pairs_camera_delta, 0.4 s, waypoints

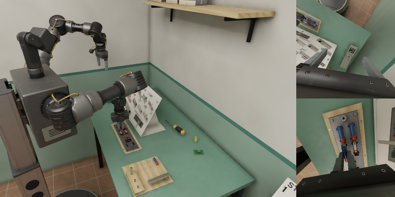R -185 198 1358, -1 88 48, 91 -19 36, 13. L -339 -241 1503, -1 88 48, -62 -38 69, 110. Base. Camera 874, 1 -88 -48

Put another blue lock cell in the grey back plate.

R: position x=+1 y=+13 z=+6 rotation rx=-0.5 ry=-0.5 rz=+0.0 grip=-13 | L: position x=+0 y=+0 z=+0 | base forward=+0 left=+0 turn_left=+0.0
